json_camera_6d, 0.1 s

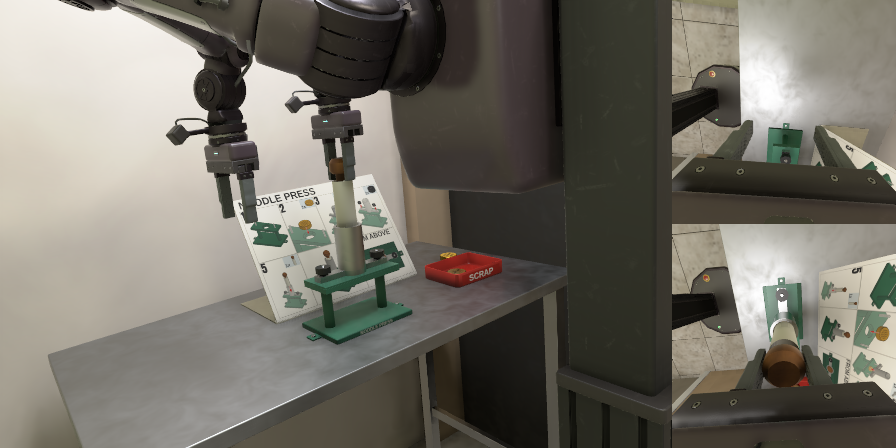R 11 -100 1024, 11 97 20, -58 -10 81, 45. L -167 -18 883, 11 97 20, -58 -10 81, 80. Base. Camera 421, -11 -97 -20
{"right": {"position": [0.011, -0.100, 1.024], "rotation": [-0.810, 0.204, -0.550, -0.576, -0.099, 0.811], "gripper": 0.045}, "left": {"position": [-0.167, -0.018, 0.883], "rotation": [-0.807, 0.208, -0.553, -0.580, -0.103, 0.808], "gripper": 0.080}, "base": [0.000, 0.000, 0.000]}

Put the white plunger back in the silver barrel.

{"right": {"position": [0.011, -0.094, 1.026], "rotation": [-0.810, 0.203, -0.550, -0.576, -0.100, 0.811], "gripper": 0.030}, "left": {"position": [-0.168, -0.018, 0.883], "rotation": [-0.807, 0.208, -0.553, -0.580, -0.103, 0.808], "gripper": 0.080}, "base": [0.000, 0.000, 0.000]}
